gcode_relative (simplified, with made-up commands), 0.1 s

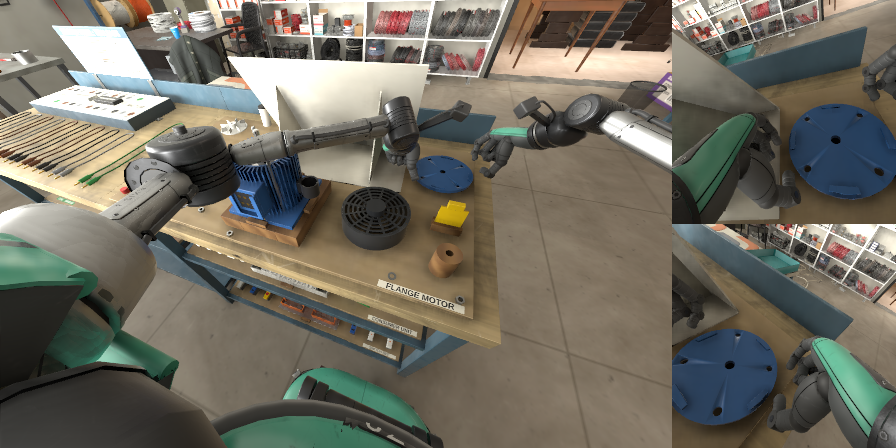R 707 -118 39, -11 31 -95, 94 34 0, 23, tips 17 20 106, 16 74 108, 7 43 74, -10 40 66, -22 39 60. L 651 34 38, 10 -30 -95, -94 -34 1, 24, tips 17 -20 107, 16 -74 108, 6 -43 74, -10 -40 66, -21 -39 60. Base. Head 21 43. Camera 139 30 412, 58 26 -77, 36 -93 -5

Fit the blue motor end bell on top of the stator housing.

T1 G91 G1 X-1.0 Y0.8 Z-6.3 A0.0 B0.0 C0.0 S23.3
T2 G91 G1 X-0.2 Y-0.6 Z-5.7 A0.0 B0.0 C0.0 S24.3
